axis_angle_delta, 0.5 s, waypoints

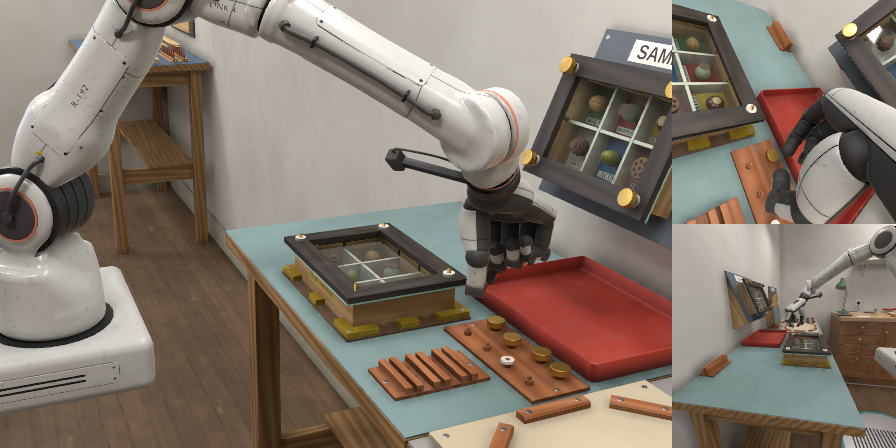R 620 -249 87, 0 0 -100, 77 64 1, 8, tips 24 45 154, 25 88 157, 9 61 104, -14 57 93, -31 56 84. Base. Camera 13 -1145 555, 37 87 -33, 92 -39 1

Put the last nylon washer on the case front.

position: -0.5 -7.4 -2.8; rotation: -0.03 -0.02 -1.00 14.4; gripper: 0.8; thumb: 0.0 0.0 0.0; index: 0.0 0.0 0.0; middle: 0.0 0.0 0.1; ring: 0.0 0.0 0.1; little: 0.1 0.0 0.1
base: 0.0 0.0 0.0
